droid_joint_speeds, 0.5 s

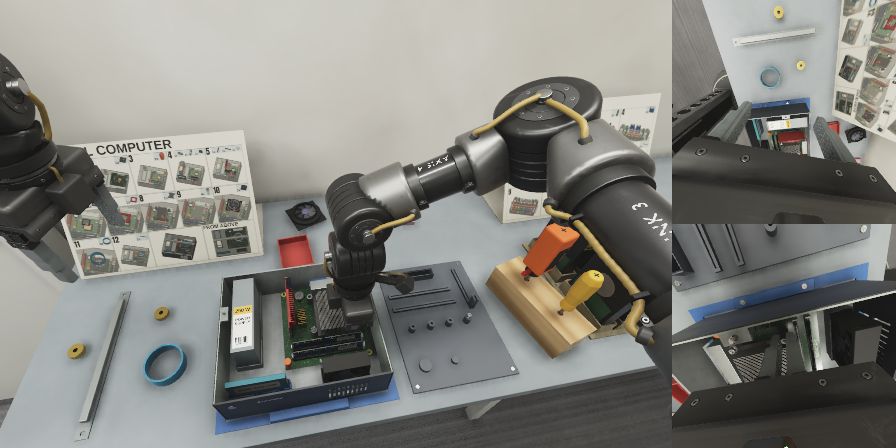R joints 92 4 -115 105 -65 -3 93, 427 -49 55, -2 0 -100, -99 -11 2, 8. L joints 135 44 -122 125 -73 26 -117, 429 311 306, 0 0 -100, 97 -23 0, 87. Torso joints 779. Base. Head -3 47. Camera 129 -3 649, 68 -4 -73, -5 -100 0

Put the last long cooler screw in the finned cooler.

[0.01, 0.00, 0.00, 0.01, 0.00, 0.00, 0.01, 0.79, 0.00, 0.00, 0.00, 0.00, 0.00, 0.00, 0.00, 0.21, 0.000, 0.000, 0.000, 0.000, 0.00, 0.00]
